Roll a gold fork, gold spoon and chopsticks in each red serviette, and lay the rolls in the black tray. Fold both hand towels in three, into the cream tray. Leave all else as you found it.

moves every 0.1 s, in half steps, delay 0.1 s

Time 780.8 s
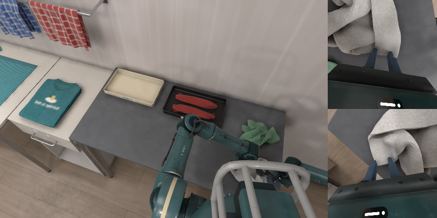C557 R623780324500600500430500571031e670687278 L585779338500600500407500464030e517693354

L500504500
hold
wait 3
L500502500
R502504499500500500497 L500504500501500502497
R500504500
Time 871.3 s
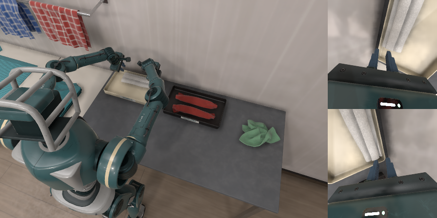C557 R476758479514590541530457585021e484688385 L422759498513592538470540413021e362687427

R479524491487500505500 L515524477487500505500
R479526491486500503497 L516526476487500505500
R482524492488500503500 L515524479489500504500
R484524493491500504500 L512526482491500504496
R488522496494500502500 L510524487492500501500
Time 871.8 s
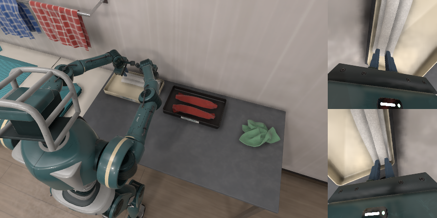C557 R471765477511595530531468590014e476694388 L426766492509596527469529410013e370693425

R492522497496500501500 L507522491
R497520499 L501520497498500501500
R499520498 L500520500
R500518500 L500520500
R500518500 L500518500
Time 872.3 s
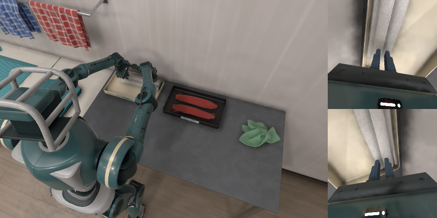C557 R470771476510596528531470590014e471699388 L427772490509597524468526409013e375698423

R498518501 L500518500
R500516500 L500516500
R500516500 L500514500
R501514502 L500514500
R501512502500500500497 L501512502
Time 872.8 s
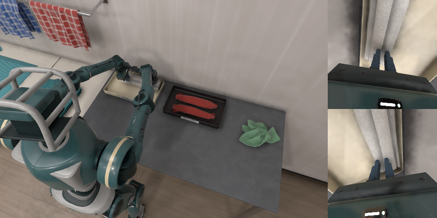C557 R469775476510596528531471590014e468702388 L427776490509597524468526409013e376701422

R500510500500500500496 L501510502
L500506500
R500502500499500498503
hold
L500502500
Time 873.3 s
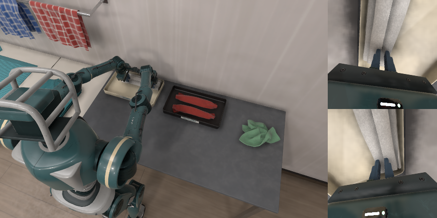C557 R469777476510596528531470590012e464705388 L427778490509597524468526409013e378703421

hold
hold
hold
R498502494496500501500 L498502494498500501500
R496502489494500502500 L496502489496500501500
R494502485494500502500 L494502485496500501500
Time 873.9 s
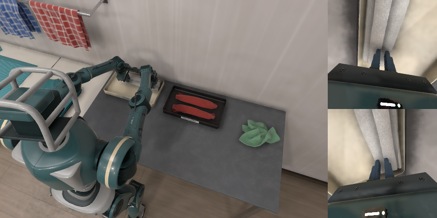C557 R469777475510596526531472591012e463705388 L427778489509597523468525409013e377702421

R495502483494500502500 L494502485496500501500
R495504481493500503500 L495502483494500502500e490486506
R495502481493500503500 L495502481493500503500
R492502480493500505500 L492502480493500503500
R493504477493500503500 L492502480494500502500
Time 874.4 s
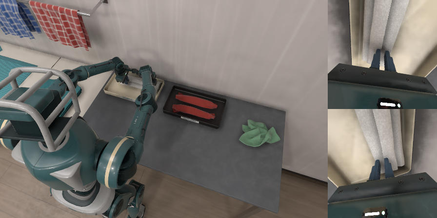C557 R468777471508597521531478592013e471701388 L426778485507598519468520407013e373699423

R491504478493500503500 L492502480494500502500
R492502480493500503500 L492504480493500503500
R493502481491500504500 L495504481493500503500
R493504481493500503500 L495502483494500500500
R493504483493500503500 L493502483494500500500
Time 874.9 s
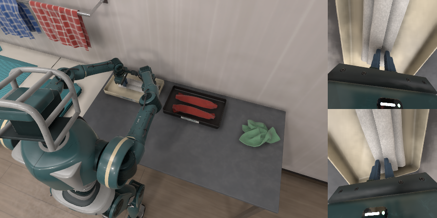C557 R465777465505599514532485594013e477699387 L424778479505599513468514406013e368697425

R496504484494500502500 L494502485494500502500
R495504487494500502500 L497504488
R496504489 L496504491496500501500
hold
R499504498498500501500
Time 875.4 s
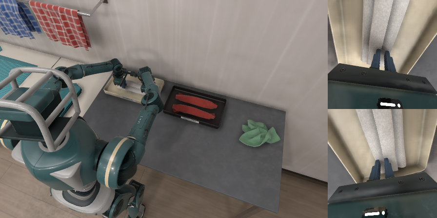C557 R464777462504599511532489594013e478698386 L423778476504599510468511406013e366697426

hold
R500504500
R500504500500500500507 L500502500500500500507
hold
R501502502498500501509 L501504502498500501513
